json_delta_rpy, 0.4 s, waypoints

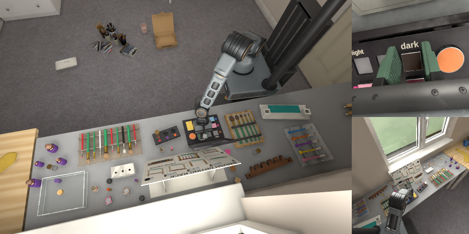R 370 389 813, -3 46 -89, 100 7 0, 34. Base. Camera 578 717 1804, -6 -43 -90, -99 14 1

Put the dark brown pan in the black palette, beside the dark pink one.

{"arm": {"position": {"x": -11.0, "y": 2.4, "z": 38.4}, "rotation": {"roll": 0.7, "pitch": -1.3, "yaw": -2.3}}, "base": {"forward": -0.1, "left": 0.0, "turn_left": 0.0}}
